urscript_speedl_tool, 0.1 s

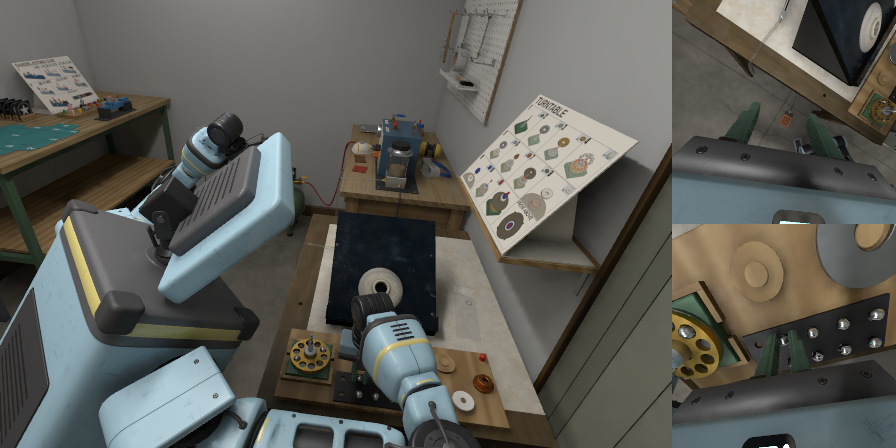R 114 725 536, -1 100 0, 98 1 -18, 15. L -178 475 942, 41 91 10, 25 -1 -97, 65. Base. Camera 756, 4 51 86, 100 -8 0

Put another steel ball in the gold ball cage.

speedl(in_tool([0.000, 0.001, -0.008, 0.00, 0.00, 0.00]), a=5) # right
rq_move(225) # right
speedl(in_tool([0.000, 0.000, 0.000, 0.00, 0.00, 0.00]), a=5) # left
rq_move(105) # left
set_base([0.000, 0.000, 0.00])
